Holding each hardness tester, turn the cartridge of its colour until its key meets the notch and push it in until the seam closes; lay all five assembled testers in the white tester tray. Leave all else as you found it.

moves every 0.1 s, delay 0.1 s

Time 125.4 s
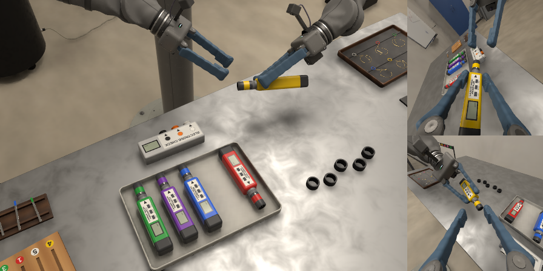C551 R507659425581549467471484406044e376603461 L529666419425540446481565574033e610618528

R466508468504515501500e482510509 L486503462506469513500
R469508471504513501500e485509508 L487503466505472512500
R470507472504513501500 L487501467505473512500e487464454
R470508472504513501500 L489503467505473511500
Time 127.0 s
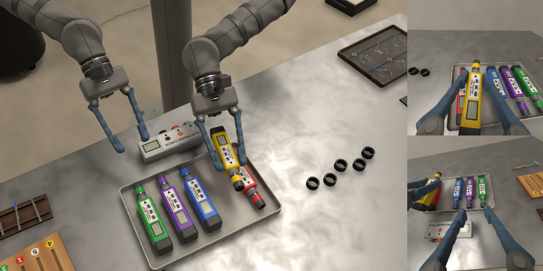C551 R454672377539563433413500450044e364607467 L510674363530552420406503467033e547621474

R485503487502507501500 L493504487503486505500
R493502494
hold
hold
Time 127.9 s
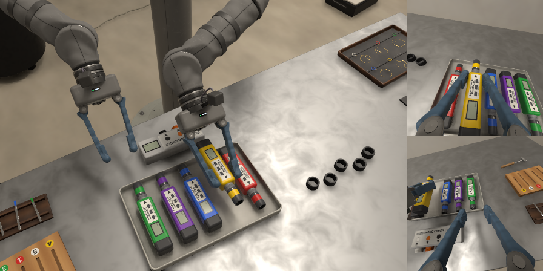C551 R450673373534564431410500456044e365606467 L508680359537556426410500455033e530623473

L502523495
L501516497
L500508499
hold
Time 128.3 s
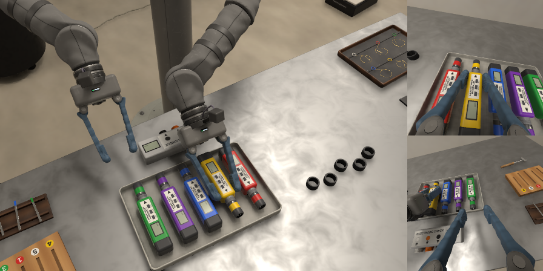C551 R450673373534564431410500456044e365606467 L509688357537556426410500456033e524625474

hold
hold
L500500500500500500510
L501500500500500500508
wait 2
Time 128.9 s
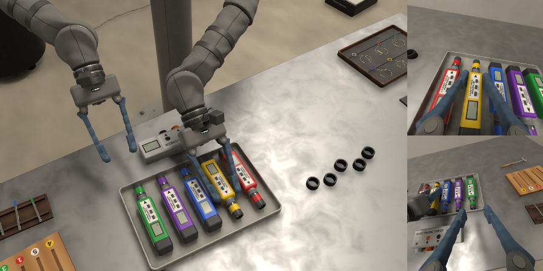C551 R450673373534564431410500456044e365606467 L509689357537556426410500456035e525625474

hold
hold
hold
hold
R500500500500500500460 L498488502
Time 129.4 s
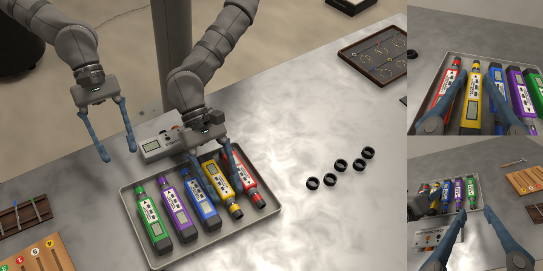C551 R450673373534564431410500456044e365606467 L509689357537556426410500456042e525625474

R500500500500500500460 L497477506e520489496
R500500500500500500460 L496468512500501500500
R500501500 L496468519501502500500
R500502499500500500474 L497475530502504501500
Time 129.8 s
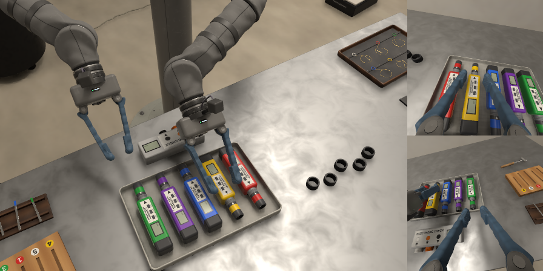C551 R450673373534564431410500456000e365606467 L507680361536556425410500457042e535622473

R500503499 L498484540503506501500
R500504499 L499494553504509501500
R501505499 L499499561504511501500
R501506499 L499502566505512501500e557504521
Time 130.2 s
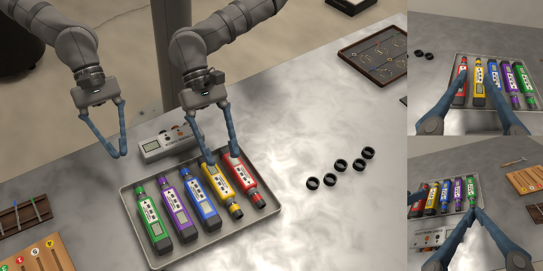C551 R450674373534564431410500456000e365607467 L507675375529559424407500464042e549622475

R501506499 L499503566505512501500e550502522
R500505499 L499503556505510501500
L499503544504507501500
R500502500 L500502526
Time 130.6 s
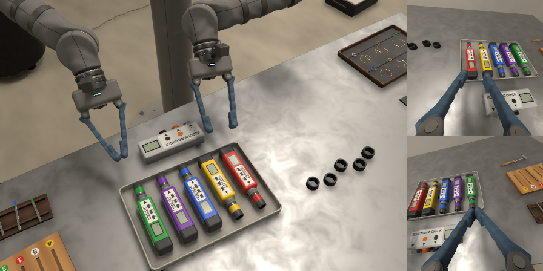C551 R450676373534564431410500456000e366608467 L506676396517563424402500478042e568623483

hold
R500501500 L500501503501501500500
hold
L500501500500500500500
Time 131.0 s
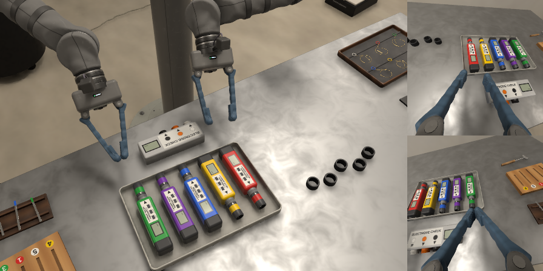C551 R450676373534564431410500456000e366608467 L506676401515564425402500480042e572624485

hold
hold
R501509498 L500509498500500500460
R502518497 L501518496500500500460
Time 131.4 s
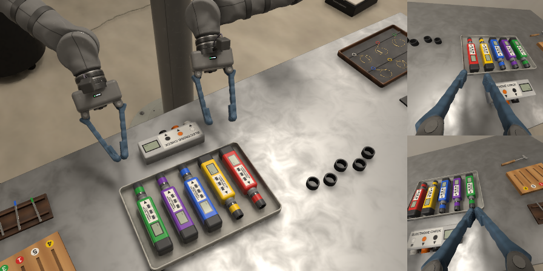C551 R450677372534564431410500456000e366609467 L506677401515564425402500480042e571624485

R503527495 L501526494500500500460
R503528494 L501528494
R503526494 L501526494
R503521493 L502522493500500500474
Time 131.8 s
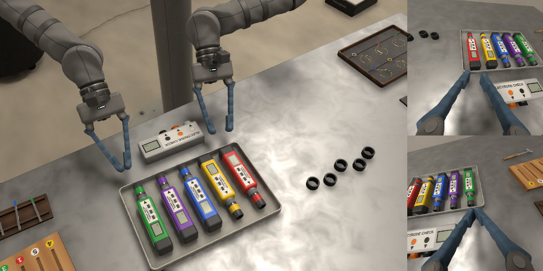C551 R451687370534564432410500456000e370614466 L507686398515564425402500480000e569628485

R504513491 L504513491
R506507489 L506507489
R509502485 L509503485
R511500482 L511501482500501500500
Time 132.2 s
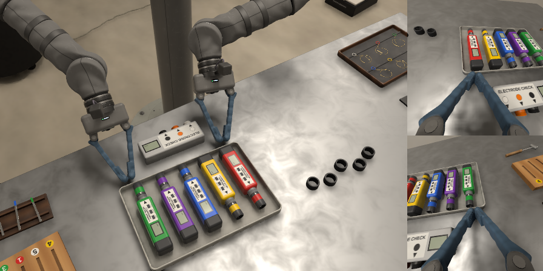C551 R453690367534564432410500456000e375616464 L509690395516564425402500480000e568628485

R513499479 L513500479
R514500479 L515500478
R514501478500501500500 L515500477
R514501478 L515500477
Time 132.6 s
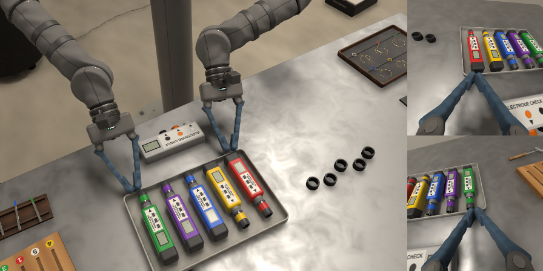C551 R458690359534564432410500456000e385615461 L514690387515564425402500480000e568626484

R515501477 L515500477
R515501477 L516500477500501500500
R515501478 L515500477
R514501478 L515500477
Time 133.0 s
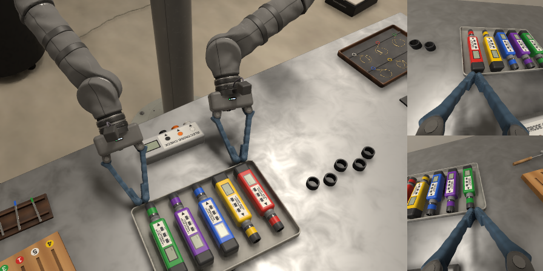C551 R463690352534565432410501456000e394614458 L518690380515564425402500481000e568625483

R512500480 L513500480
R510500484 L510500485
R506500490 L506499491
hold
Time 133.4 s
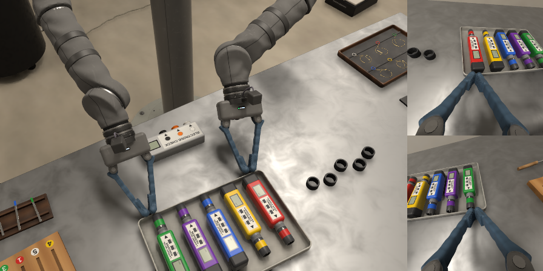C551 R467690346534565432410500456000e408615458 L523690373515564425402500481000e566623481

hold
hold
hold
R495492509500501500540 L495492510500500500540e507495501
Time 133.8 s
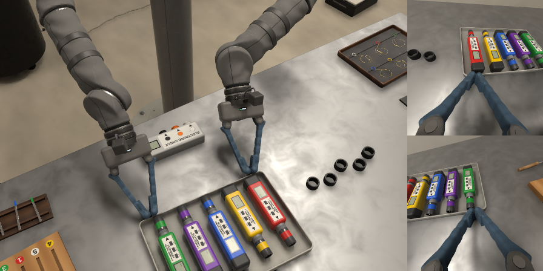C551 R467690345534564431410500456000e409616458 L523690372515564425402500481000e566623481

R490482520500501500540e457478497 L490482520500500500540e513492503
R485468528500500500540 L486469527500500500540e518488504
R485458530500500500540 L486460529500500500540e518485504
R486451529500500500540 L486453528500500500540
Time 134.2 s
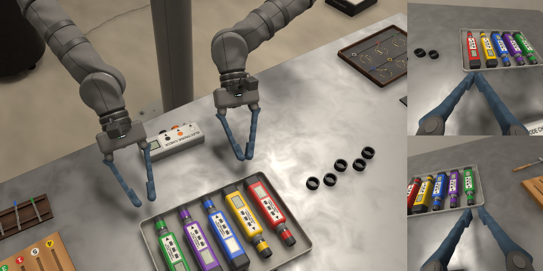C551 R463681353533564431410500457040e392607457 L519681381514564425402500482020e571619483

R487450528500500500531 L487450527500500500540
R489456523 L489456523500500500530
R491465518 L491465518
R495478512501499500500 L495479511
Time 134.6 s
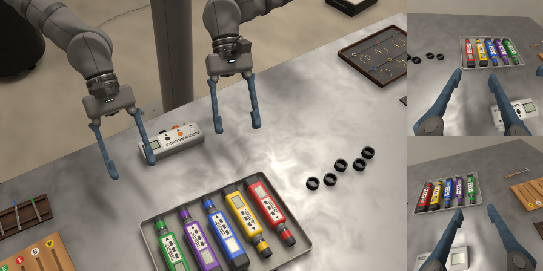C551 R459665362533564430410499457071e378598460 L515665389514564424402500482070e576613483

hold
hold
hold
hold
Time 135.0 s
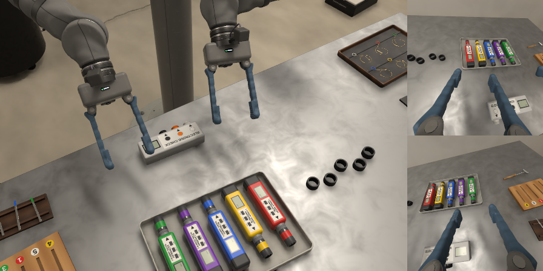C551 R458663363533564431410500457071e376596460 L514663390514564424402500482070e576612483

hold
hold
hold
hold
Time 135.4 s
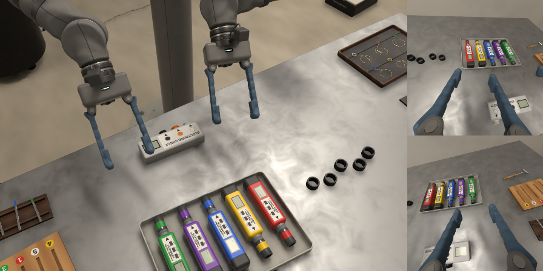C551 R458663363533564431410500457071e376596460 L514663390514564424402500482070e576612483

hold
hold
hold
hold
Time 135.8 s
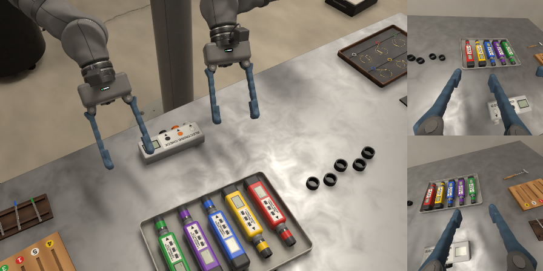C551 R458663363533564431410500457071e376596460 L514663390514564424402500482070e576612483

done
